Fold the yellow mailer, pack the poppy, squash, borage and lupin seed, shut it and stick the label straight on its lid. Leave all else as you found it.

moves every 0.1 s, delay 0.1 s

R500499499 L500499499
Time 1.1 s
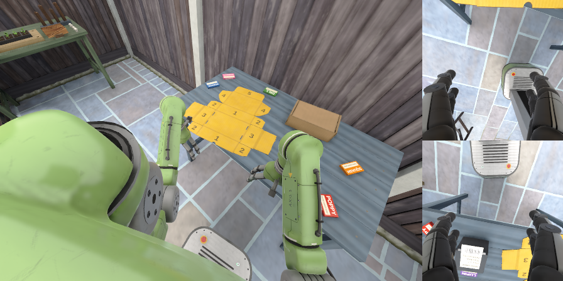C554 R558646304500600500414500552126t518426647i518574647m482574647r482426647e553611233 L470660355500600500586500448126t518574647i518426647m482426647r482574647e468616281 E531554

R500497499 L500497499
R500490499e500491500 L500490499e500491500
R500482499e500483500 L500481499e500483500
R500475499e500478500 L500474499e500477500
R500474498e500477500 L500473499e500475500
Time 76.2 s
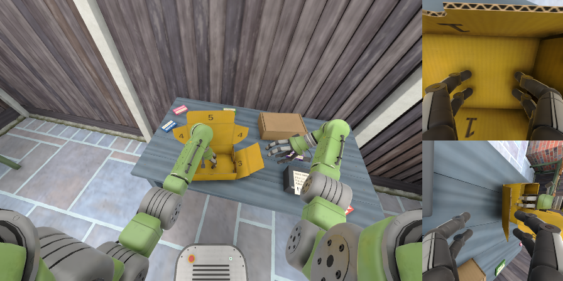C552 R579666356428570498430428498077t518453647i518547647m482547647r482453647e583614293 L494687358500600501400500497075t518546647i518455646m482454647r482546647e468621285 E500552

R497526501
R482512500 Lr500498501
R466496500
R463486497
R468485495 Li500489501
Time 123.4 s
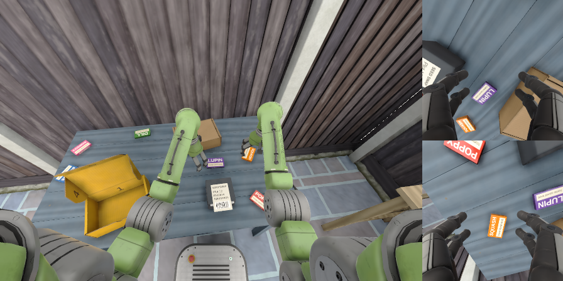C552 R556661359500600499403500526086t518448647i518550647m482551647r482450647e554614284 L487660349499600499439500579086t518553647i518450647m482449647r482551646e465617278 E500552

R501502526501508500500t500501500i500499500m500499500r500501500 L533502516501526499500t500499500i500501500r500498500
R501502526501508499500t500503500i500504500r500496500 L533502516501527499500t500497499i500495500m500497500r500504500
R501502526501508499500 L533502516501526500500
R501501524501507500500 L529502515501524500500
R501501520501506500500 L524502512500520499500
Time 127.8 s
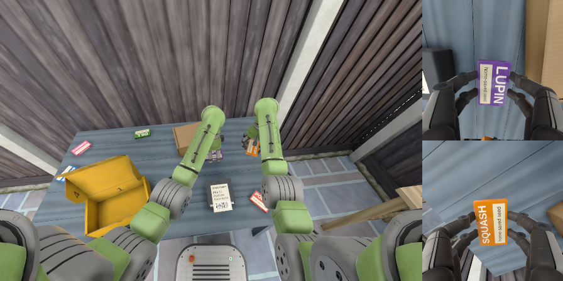C552 R556663365500600501405499532051t518465646i518532646m482533646r482467646e554618286 L502664358501600501476499597050t518535646i518468646m482467646r482533646e472618286 E500552

R494489435499482500500 L448490472499460500500
R494493437499482500500 L444495469499457501500
R495494446498485500500 L444495469499457501500
R496496461498489500500 L443496470499456500500
R498498475499492500500e499491477 L444496472499457500500e488497481
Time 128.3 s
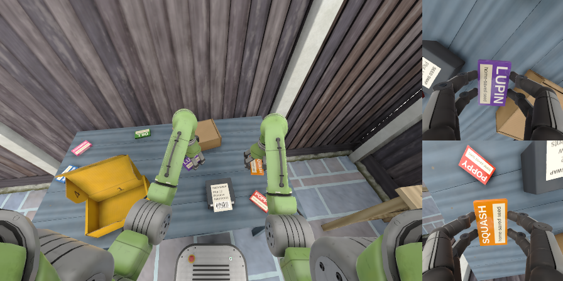C552 R554658337500600501400500505051t518465646i518532646m482533646r482467646e553620262 L476659344501600501419500558050t518535646i518468646m482467646r482533646e459618269 E500552

R499500488 L450497474499461501500
L458498477500467501500
R500500498499500500500 L469498482500475501500
R500499499 L479497488499484501500
L489499493499492501500
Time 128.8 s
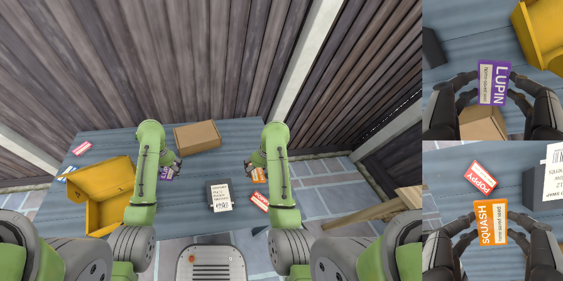C552 R554659332500600500400500499051t518465646i518532646m482533646r482467646e553619258 L455659333501600501400501504050t518535646i518468646m482467646r482533646e455619258 E500552

L496500497
hold
hold
hold
hold
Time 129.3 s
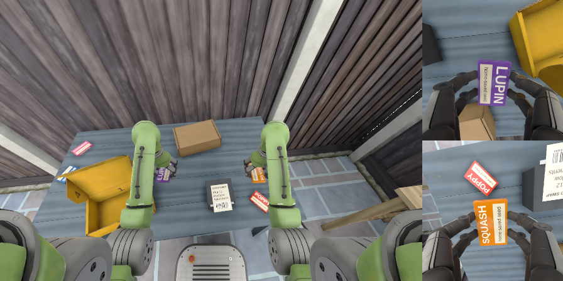C552 R553659332500600500400500499051t518465646i518532646m482533646r482467646e553619259 L453659332500600500400500500050t518535646i518468646m482467646r482533646e454618258 E500552

L501499499
hold
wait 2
B496500500
B484502501
B468504502
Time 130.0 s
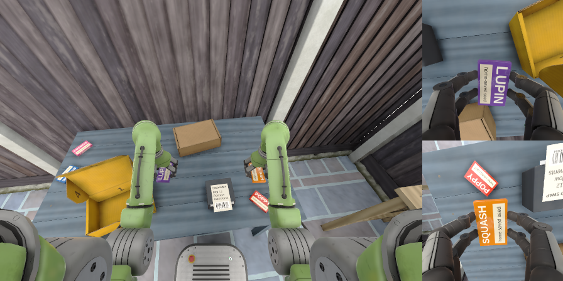C552 R553659331500600500400500499051t518465646i518532646m482533646r482467646e553619256 L453659331500600499400500500050t518535646i518468646m482467646r482533646e454618256 E500552

B454506503
B447507503
B448507503
B456506502
B470503502
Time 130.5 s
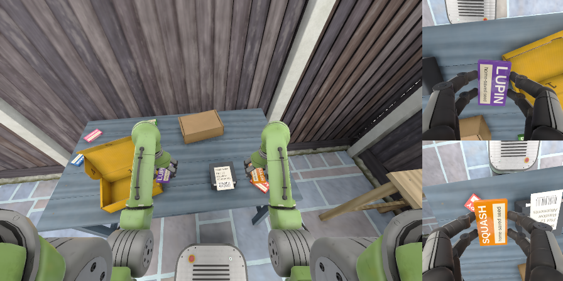C551 R554658334500600501400500499051t518465646i518532646m482533646r482467646e554619262 L454658333500600501400500500050t518535646i518468646m482467646r482533646e455619261 E500552

B486502501
B497506502
B497516503
B492528507
B487539510
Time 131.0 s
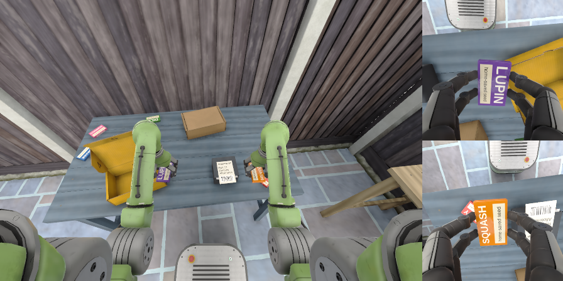C552 R552660331499600499400499500051t518465646i518532646m482533646r482467646e550619256 L452659331499600499400499500050t518535646i518468646m482467646r482533646e451618255 E500552

B484549512
B481556513
R499499499 B480561515
B480562516
B480562515
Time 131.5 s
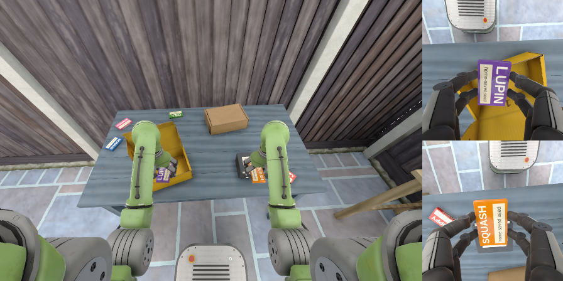C552 R554659332500600500400500499051t518465646i518532646m482533646r482467646e554619259 L453659332500600500400500500050t518535646i518468646m482467646r482533646e455618258 E500552

B481559514
B482554513
B485547512
B488538510
B491528507
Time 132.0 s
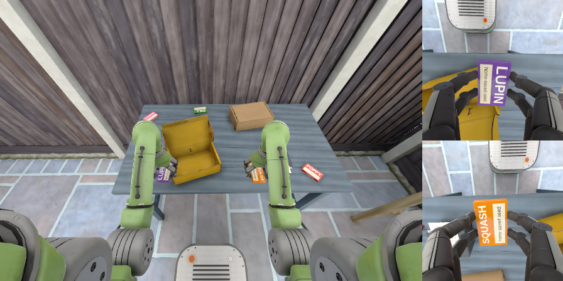C552 R554658333500600500400500499051t518465646i518532646m482533646r482467646e555619259 L454659332500600500400500500050t518535646i518468646m482467646r482533646e456618259 E500552

B495516504
hold
hold
hold
hold
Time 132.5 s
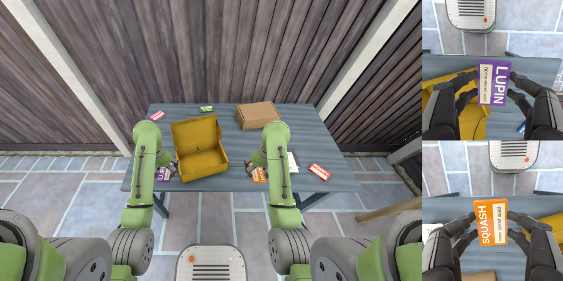C552 R553659332500600500400500500051t518465646i518532646m482533646r482467646e553619258 L453659332500600500400500500050t518535646i518468646m482467646r482533646e454618258 E500552

hold
hold
hold
hold
hold
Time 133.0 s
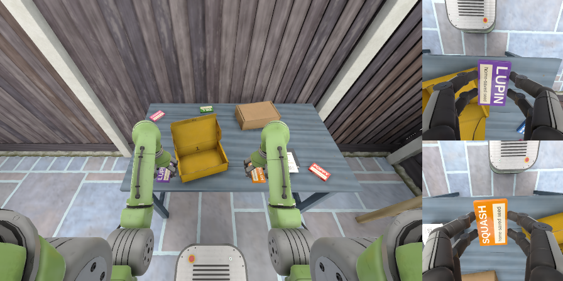C552 R554659332500600500400500499051t518465646i518532646m482533646r482467646e554619259 L454659332500600500400500500050t518535646i518468646m482467646r482533646e455618258 E500552

R480500509501496500500
R459501519501492500500 Li500513497m500512498
R447501524502490500500e488496525
R447501524502490501500e486495524
R447500524502490501500
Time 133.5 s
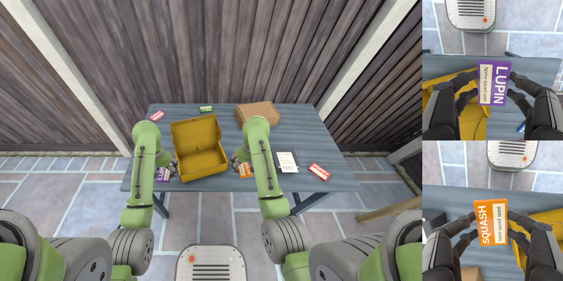C552 R535660341500600502401500487051t518465646i518532646m482533646r482467646e549618267 L453659332500600500400500500050t518535646i518468646m482467646r482533646e454618258 E500552

R448500524502491501500
R449502525503491501500
R452504526503491501500
R457510527502493501500
R464517528501495501500
